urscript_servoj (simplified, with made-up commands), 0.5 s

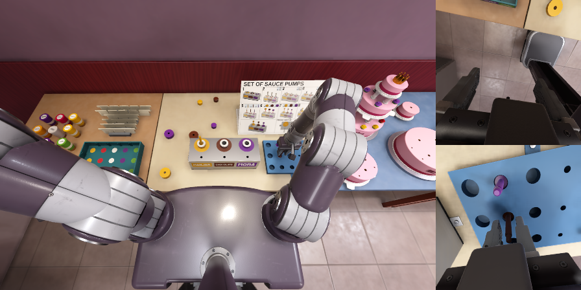R joints 23 46 36 86 -1 12 -23, 397 -333 63, 0 0 -100, 1 -100 0, 26. L joints 71 -10 28 127 0 35 -71, 140 414 318, 0 0 -100, 1 -100 0, 94. Torso joints 843. Base. Head 0 62. Camera 6 0 880, 47 0 -88, 0 -100 0
right: servoj([0.4030, 0.8020, 0.6328, 1.4957, -0.0140, 0.2140, -0.3970])
right: rq_move(185)
left: servoj([1.2364, -0.1678, 0.4864, 2.2116, 0.0046, 0.6144, -1.2319])
left: rq_move(0)
set_torso([0.843])
set_base([0.000, 0.000, 0.0000])
set_head([-0.0001, 1.0812])

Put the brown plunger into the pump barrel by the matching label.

right: servoj([0.4033, 0.8011, 0.6328, 1.4964, -0.0143, 0.2145, -0.3970])
right: rq_move(243)
